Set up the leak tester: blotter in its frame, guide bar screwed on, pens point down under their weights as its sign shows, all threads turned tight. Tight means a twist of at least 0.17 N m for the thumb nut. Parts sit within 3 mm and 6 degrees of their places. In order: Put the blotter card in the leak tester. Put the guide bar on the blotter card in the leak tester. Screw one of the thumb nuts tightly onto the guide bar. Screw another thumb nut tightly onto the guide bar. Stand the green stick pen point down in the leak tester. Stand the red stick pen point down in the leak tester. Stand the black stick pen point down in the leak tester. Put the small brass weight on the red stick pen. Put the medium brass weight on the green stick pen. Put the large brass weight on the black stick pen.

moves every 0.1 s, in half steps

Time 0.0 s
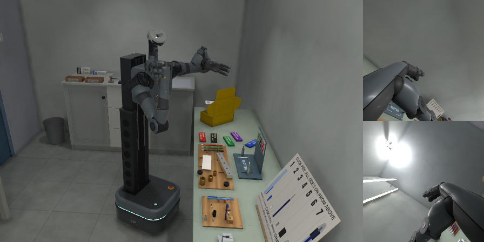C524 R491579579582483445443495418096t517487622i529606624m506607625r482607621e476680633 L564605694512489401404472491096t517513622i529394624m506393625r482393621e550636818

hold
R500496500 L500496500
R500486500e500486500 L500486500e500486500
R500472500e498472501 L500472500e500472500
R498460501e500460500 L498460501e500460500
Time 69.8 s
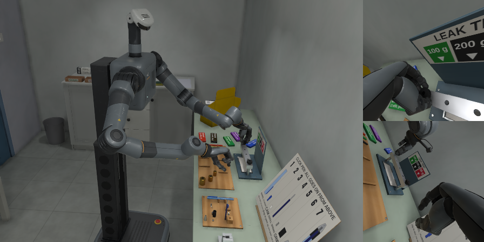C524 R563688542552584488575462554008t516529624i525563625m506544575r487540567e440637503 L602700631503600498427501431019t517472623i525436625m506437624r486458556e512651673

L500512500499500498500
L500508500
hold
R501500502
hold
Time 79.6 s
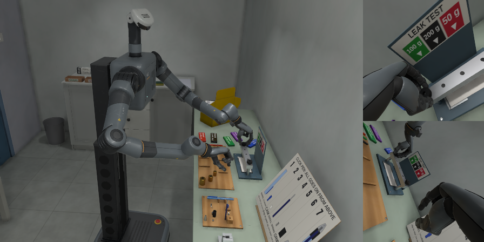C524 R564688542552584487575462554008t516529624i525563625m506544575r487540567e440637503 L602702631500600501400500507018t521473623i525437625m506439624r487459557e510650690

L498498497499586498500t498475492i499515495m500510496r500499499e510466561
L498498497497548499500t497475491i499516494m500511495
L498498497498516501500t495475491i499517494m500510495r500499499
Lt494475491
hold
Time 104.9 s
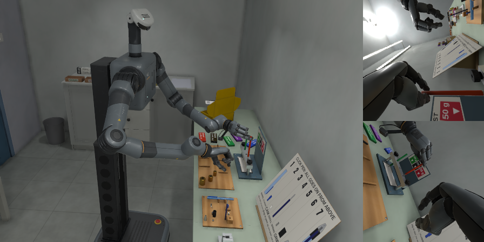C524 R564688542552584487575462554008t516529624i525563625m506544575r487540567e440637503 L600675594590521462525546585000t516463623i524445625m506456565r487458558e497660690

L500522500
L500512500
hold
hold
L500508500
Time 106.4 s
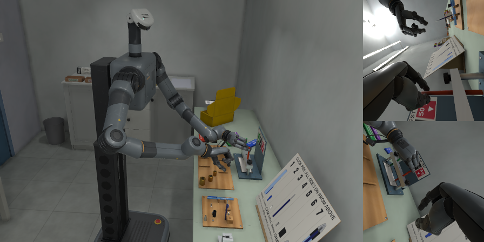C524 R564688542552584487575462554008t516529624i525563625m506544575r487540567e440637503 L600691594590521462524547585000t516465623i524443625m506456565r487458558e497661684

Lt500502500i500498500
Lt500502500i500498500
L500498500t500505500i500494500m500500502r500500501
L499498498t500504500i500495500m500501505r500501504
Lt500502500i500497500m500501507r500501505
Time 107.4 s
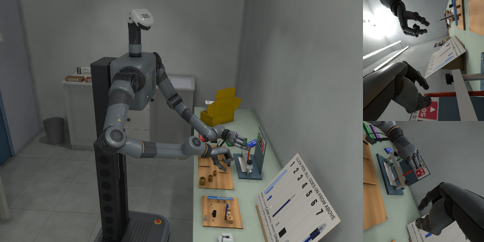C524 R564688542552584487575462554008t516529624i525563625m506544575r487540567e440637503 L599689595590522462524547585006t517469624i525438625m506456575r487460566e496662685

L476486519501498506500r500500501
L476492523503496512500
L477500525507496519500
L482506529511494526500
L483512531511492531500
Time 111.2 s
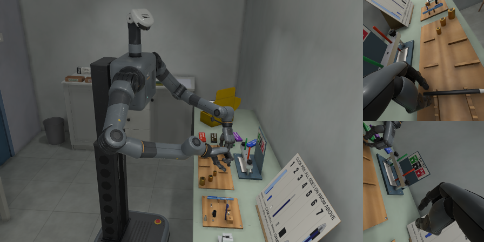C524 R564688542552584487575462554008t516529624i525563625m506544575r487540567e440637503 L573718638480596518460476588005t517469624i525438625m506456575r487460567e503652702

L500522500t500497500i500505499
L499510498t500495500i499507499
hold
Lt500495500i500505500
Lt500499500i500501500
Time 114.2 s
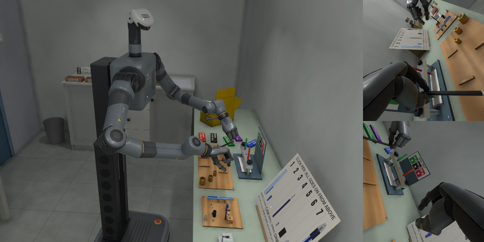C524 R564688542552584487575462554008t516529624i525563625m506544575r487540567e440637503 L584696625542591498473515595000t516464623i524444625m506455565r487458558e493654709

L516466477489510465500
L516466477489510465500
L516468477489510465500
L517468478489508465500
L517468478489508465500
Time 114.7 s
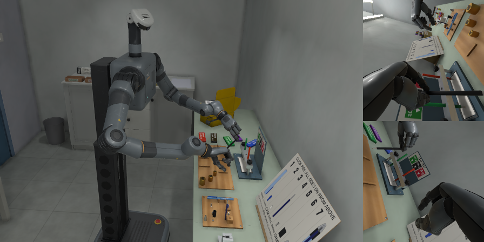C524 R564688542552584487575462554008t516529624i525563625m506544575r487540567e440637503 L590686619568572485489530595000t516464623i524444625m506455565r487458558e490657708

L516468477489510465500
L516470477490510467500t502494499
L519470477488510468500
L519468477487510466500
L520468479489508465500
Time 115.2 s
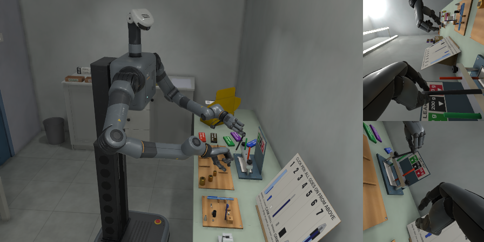C524 R564688542552584487575462554008t516529624i525563625m506544575r487540567e440637503 L595677612585545472509540591000t516464624i524444625m506455565r487458558e491657706

L519470477490508467500
L517474478489508469500
L517480481491508473500
L511492487494506482500
L506500494497504490500
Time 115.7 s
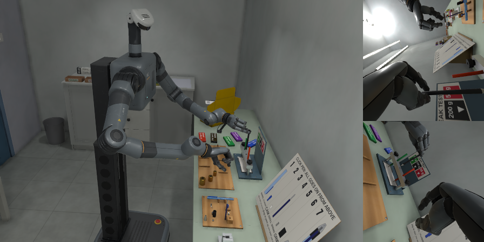C524 R564688542552584487575462554008t516529624i525563625m506544575r487540567e440637503 L600671607591522464525542587000t516464624i524444625m506455565r487458558e496656703

L502504499497502495500
hold
hold
L500504500
L499508498498500501500
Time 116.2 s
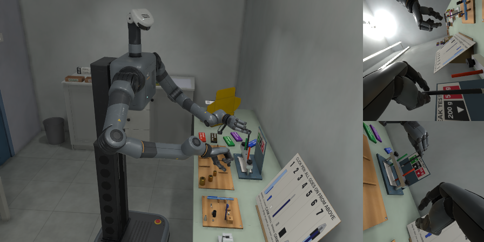C524 R564688542552584487575462554008t516529624i525563625m506544575r487540567e440637503 L600672607591520463526543587000t516464624i524444625m506455565r487458558e497656703

L499516498
L499522498
L501522497
L502518499
L500512500
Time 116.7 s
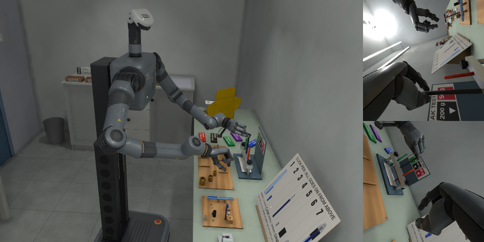C524 R564688542552584487575462554008t516529624i525563625m506544575r487540567e440637503 L600677607591520463526543586000t516464624i524444625m506455565r487458558e497657701

hold
hold
hold
L500510500
L500522500
L500534500
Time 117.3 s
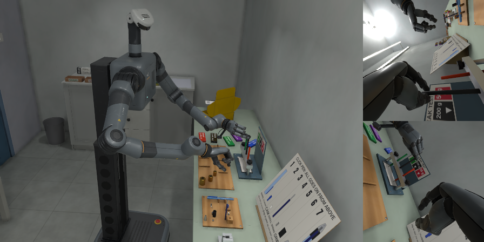C524 R564688542552584487575462554008t516529624i525563625m506544575r487540567e440637503 L600679607591520463526543586000t516464624i524444625m506455565r487458558e497657700

L500542500
L500544500t503493498e507500489
L500540500
L500530500
L500518500t501495498i499505498
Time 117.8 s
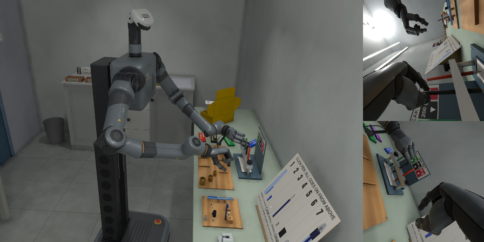C524 R564688542552584487575462554008t516529624i525563625m506544575r487540567e440637503 L600690607591520463526543587000t517464624i524444625m506455565r487458558e498658697

Lt500498500i500502500
L498500501t500501500i500499500
Li500499500
Lt500502500i500498500
Lt500503500i500498500
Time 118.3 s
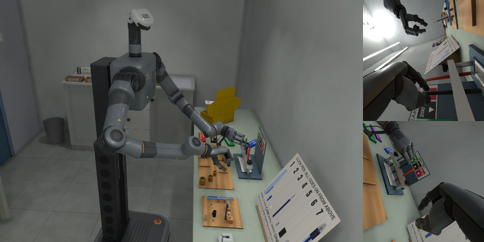C524 R564688542552584487575462554008t516529624i525563625m506544575r487540567e440637503 L600691607591520463526543587000t517466624i524442625m506455565r487458558e498658697

Lt500504500i500496500
L500500500i500497500m500501503r500501502
Lm500500505r500501505
R499502505497500499500t500497500i500503500 L498498501i500499500m500501507r500501506
R494514522494498497500t500496500i500505500 L492494502m500500506r500501505
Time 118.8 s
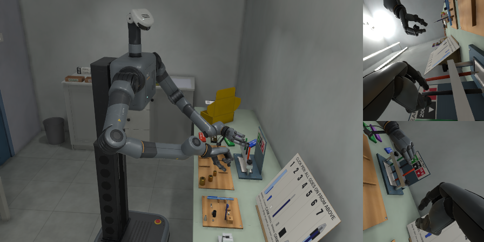C524 R564688542552584487575462554009t516529624i525564625m506544575r487540567e440637503 L600691607591520463526543586005t517469624i525439625m506456570r487459563e498658697

R490528543489496497500 L484488509m500500504r500500504
R485540562482496497500 L478482518499498503500m500500502r500500502
R483548575478496494500 L474482527497494506500m500500501
R481554583475494493500 L471486538495490512500m500500501r500500501
R481556583475494493500 L470492548496486516500
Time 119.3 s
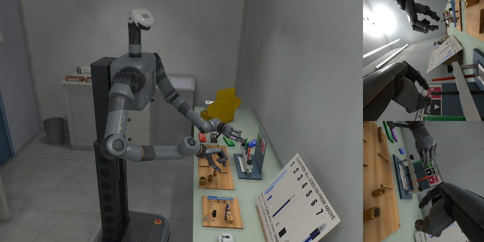C524 R560700558557579475571469563014t516525623i525568625m506544575r487540567e438652515 L594687612591525466520546587006t517469624i525439625m506456574r487460566e489660703

R482554580476494495500 L470496557494480522500
R481554576478494494500e494544566 L471498561494478526500
R484544565481494495500e495534556 L472498563494478526500
R487532549486496496500 L473498562494478526500
R493518525 L473500564494476526500
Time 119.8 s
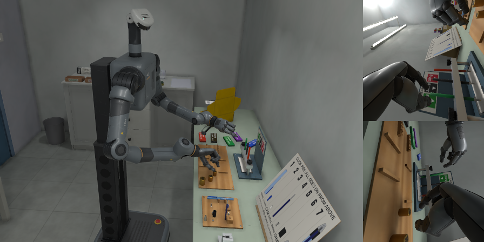C524 R555712576561570464566478572014t516525623i525568625m506544575r487540567e436663531 L586688629588544481492552585006t517469624i525439625m506456575r487459567e467665704

L473500564494476526500
R501500497500500500500 L473500564494478526500
L474500563494478526500
L475500565494476526500
L474500566494476526500
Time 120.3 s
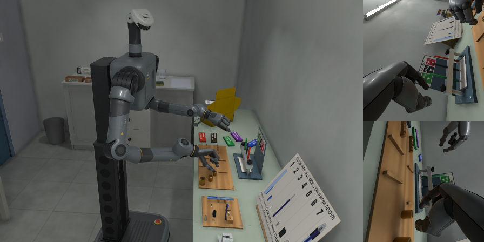C524 R555713577562570464566479572014t516525623i525568625m506544575r487540567e436664532 L577688647577564496462551577006t517469624i525439625m506456575r487459567e449668697

L474500566494478526500
R500500500 L475500565494478526500e465500467
L477500564494478526500e473500477
R500500500 L478500557496480525500e482496501
L481500548496482521500e489496509
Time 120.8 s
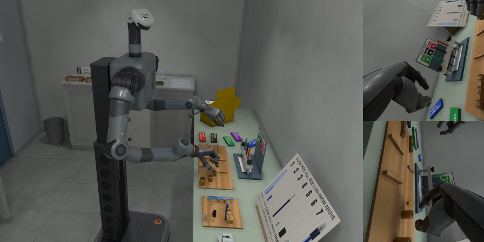C524 R555713577562570464566479572014t516525623i525568625m506544575r487540567e436664532 L570689664559581505436542564006t517469624i525439625m506456575r487459567e440667692

L487500538497486515500e492498502
L493500520e496500498
L499500505499498503500e498500497
Le501500497
hold
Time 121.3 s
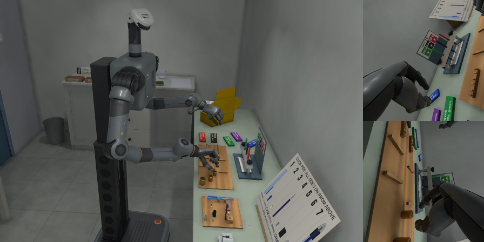C524 R555713577562570464566479572014t516525623i525568625m506544575r487540567e436664532 L567689669552585507429538559006t517469624i525439625m506456575r487459567e439667692

hold
R500504500
R502522499
R502538499
R502536499
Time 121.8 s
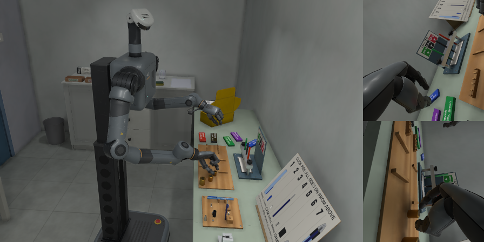C524 R555718577562570464566479572014t516525623i525568625m506544575r487540567e435665536 L568689669552585507429538559006t517469624i525439625m506456575r487459567e439667692

R500526500t501503500i500497500
R501512502t500505500i499495500 L498500501
Rt500505500
R500498500t500504500i500495500
Rt500504500i499494500
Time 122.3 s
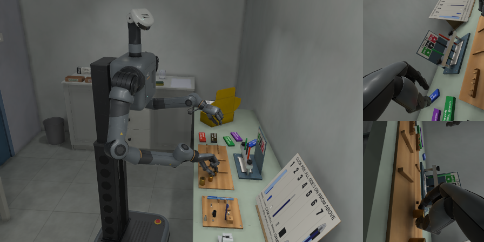C524 R555721577562570464566479572007t517530624i525563625m506544575r487540567e435666538 L567689669552585507429538559006t517469624i525439625m506456575r487459567e439667692

Rt500504500
Rt501503499i500496498r500500499
Rt501509497i499491496m500500497r500500497
Rt502515495i499486494
R500498500t502516495i499486495m500500497r500500497
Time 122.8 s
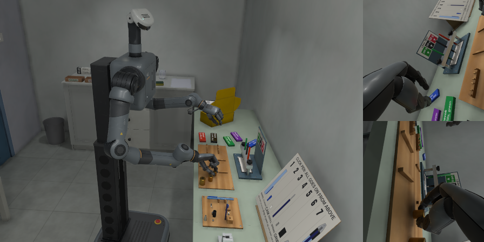C524 R555721577562570464566479572004t516532623i525560624m506544573r487540565e435666538 L567689669552585507429538559006t517469624i525439625m506456575r487459567e439667692

R500492500i499486495m500500497r500500497
R500484500m500500497r500500497
R505476501498498501500t504514496m500500497r500500497
R516468504i499486495m500500497r500500497
R531458510500494500500t504509498i499491497m500500497
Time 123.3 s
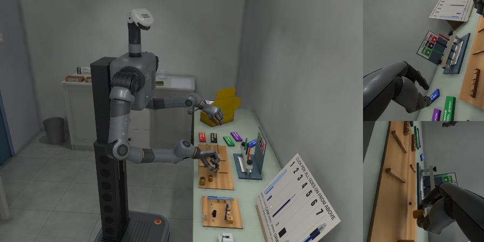C524 R558715577562570464565479573003t515532623i525560624m506544568r487540560e438665534 L567689669552585507429538559006t517469624i525439625m506456575r487459567e439667692

R548450516500492500500t504505499i500494498m500500497r500501497
R562444519500490500500t503506499m500500497
R572440521500488500500e592472463
R575438521500486500500m500501498r500501499
R575438521500486500500t502509497i499492497
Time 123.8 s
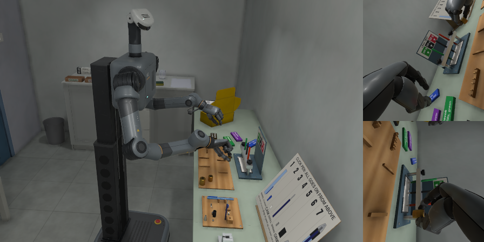C524 R576699583566570471557479579005t517531624i525560625m506544564r487542557e459659526 L567689669552585507429538559006t517469624i525439625m506456575r487459567e439667692

R575438521500488500500t502511497i499490497r500501499
R573438522502488499500t502513496i499489496r500501499
R572438521503488501500t502514496i499487496
R569442520501488502500t503515496i499486495
R558456517500490500500
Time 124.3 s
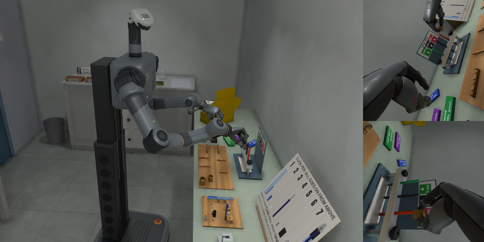C524 R596682589568570478549479585004t516533623i525560625m506545564r486543556e481647523 L567689669552585507429538559006t517469624i525439625m506456575r487459567e439667692

R546470515500492500500
R528488509t504512496i499488495m500500499
R512500505500498500500t503510497i499489496 L499498498
R503504501t503505498i499494498
hold
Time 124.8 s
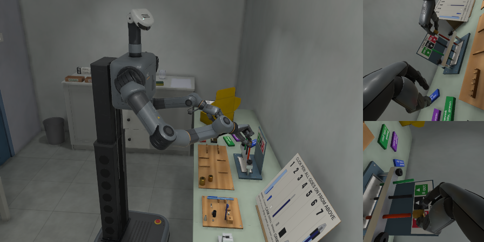C524 R602680590569570480546479586005t516531623i525560625m506545563r486543556e488643525 L567689669552585507429538559006t517469624i525439625m506456575r487459567e439667692

R500500500m500500501 L500500500
Rr500500501
hold
hold
R502504499
R503508498
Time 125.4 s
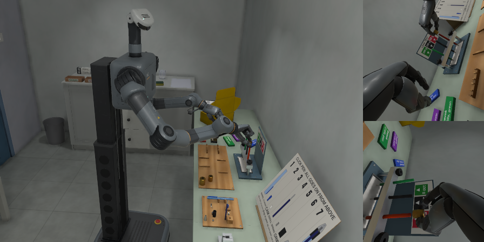C524 R602681590569570480546478586005t517531623i525560625m506545564r486543557e488643525 L567689669552585507429538559006t517469624i525439625m506456575r487459567e439667692

R503512498
R501514497
R498516497
R495514496
R495514496
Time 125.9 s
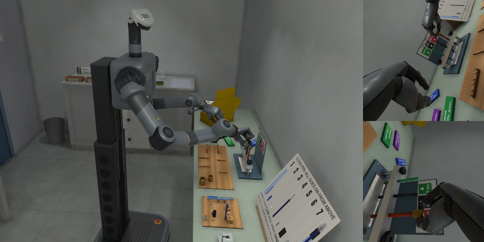C524 R602685589569570480546479586005t517531623i525560625m506545564r486543557e487645526 L567689669552585507429538559006t517469624i525439625m506456575r487459567e439667692

R496512498t501505499i500496499
R499510498t500502500i500499500
R499506498t500499500i500501500
R500504500t500499500i500501500
Rt500498500i500502500
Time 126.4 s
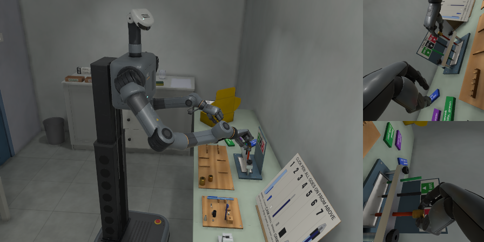C524 R601687589569570480546479586007t517530623i525562625m506545564r486543557e486646527 L567689669552585507429538559006t517469624i525439625m506456575r487459567e439667692

R499500498t500497500i500502500
Rt500496500i500504500
Ri500504500m500499504r500499503
Ri500504500m500500506r500499505
R498498501m500500506r500499505
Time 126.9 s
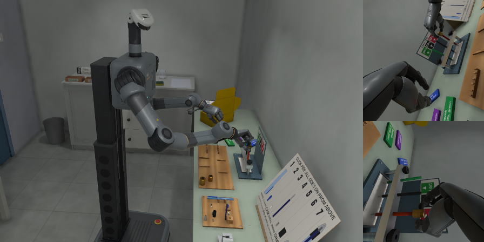C524 R601687589569570480546479586013t516526623i525566625m506544567r487542560e486646527 L567689669552585507429538559006t517469624i525439625m506456575r487459567e439667692

R495490503m500500506r500499505
R489484502t500497500i500503500m500499505r500499504
R478482499500498500500r500499504
R465488492499494503500m500500502
R452504481500488504500i500501500
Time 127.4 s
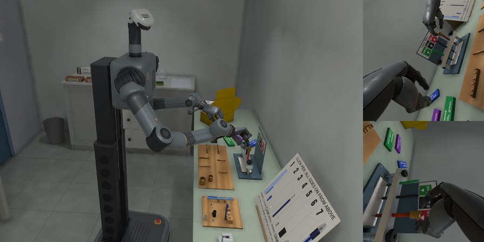C524 R597684589569570481545479587017t516523623i526570625m506544574r487540566e484644523 L567689669552585507429538559006t517469624i525439625m506456575r487459567e439667692

R441520470500482504500
R429536461500476507500
R421546456499474510500
R417550453499474510500
R418550455501474509500
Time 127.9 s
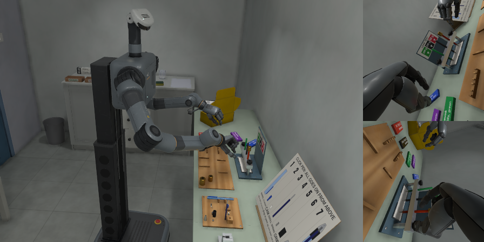C524 R578693579567574495527482595018t516523623i526570625m506544575r487540567e473634508 L567689669552585507429538559006t517469624i525439625m506456575r487459567e439667692

R418550455501472509500 L499500503
R418550455499472510500
R421550456499474510500
R427548457501476509500
R438540464500478507500
